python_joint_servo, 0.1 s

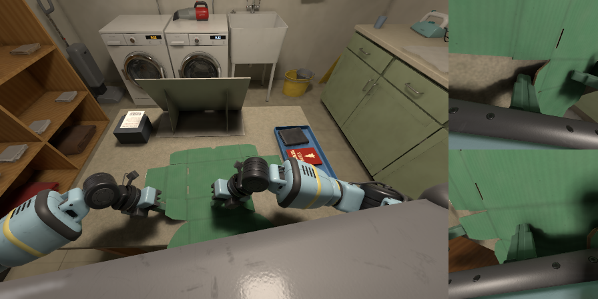R joints 55 33 -66 116 56 -66 72, 360 -17 20, 4 55 -83, -7 -83 -55, 0. L joints 55 51 -62 115 77 -63 46, 369 141 18, -4 -54 -84, -5 -84 54, 0. Torso joints 464. Base. Head -10 52. Camera 151 -13 575, 61 -11 -78, -18 -98 0
right.servo_j([0.956, 0.581, -1.152, 2.020, 0.982, -1.155, 1.261])
right.gripper.move(0.000)
left.servo_j([0.953, 0.892, -1.079, 2.006, 1.336, -1.093, 0.809])
left.gripper.move(0.000)
torso.move(0.464)
base.move(0.000, 0.000, 0.000)
head.move(-0.178, 0.900)

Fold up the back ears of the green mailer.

right.servo_j([0.999, 0.574, -1.151, 2.058, 0.984, -1.244, 1.314])
left.servo_j([0.997, 0.895, -1.082, 2.057, 1.299, -1.166, 0.887])
head.move(-0.176, 0.899)
